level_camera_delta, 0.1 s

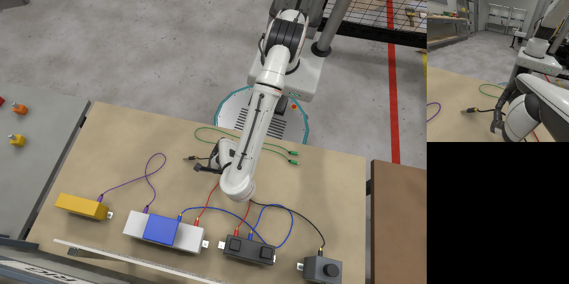R -15 974 385, -39 91 12, 31 1 95, 0, tips 24 57 155, 26 75 157, 9 64 88, -14 61 79, -31 59 72. Base. Camera 1875, -1 90 43, 100 1 0

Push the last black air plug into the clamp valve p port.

R513522497500495500501t501509496i502492496m500500501r500501500l501500501 B500500500
